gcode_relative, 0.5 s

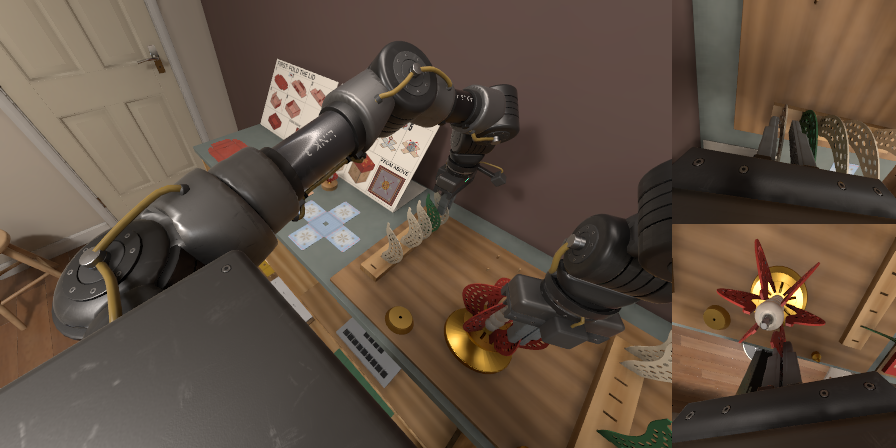R 422 -31 177, 0 0 -100, 47 -88 0, 1. L 679 227 115, 0 0 -100, -100 4 0, 16. Base. Camera 105 58 594, 48 50 -72, 72 -69 0

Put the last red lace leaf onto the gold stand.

T1 G91 G1 X-0.5 Y-0.1 Z-16.0 A0.0 B0.0 C0.0 S0.1
